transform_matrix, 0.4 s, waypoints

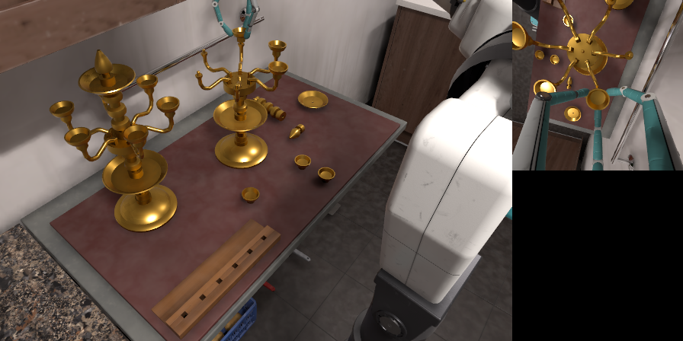R 692 -304 339, -4 3 -100, 99 -15 -4, 38, tips 0 -24 199, 22 13 199, -22 14 199. Base. Camera -21 364 791, 50 -51 -70, -71 -70 1
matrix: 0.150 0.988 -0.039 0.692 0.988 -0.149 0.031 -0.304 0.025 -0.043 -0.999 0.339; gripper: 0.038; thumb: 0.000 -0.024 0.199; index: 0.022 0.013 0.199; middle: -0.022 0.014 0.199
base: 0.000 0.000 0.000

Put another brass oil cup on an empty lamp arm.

matrix: 0.150 0.988 -0.039 0.691 0.988 -0.149 0.032 -0.305 0.025 -0.043 -0.999 0.338; gripper: 0.023; thumb: -0.001 -0.015 0.197; index: 0.004 0.006 0.193; middle: -0.002 0.004 0.192
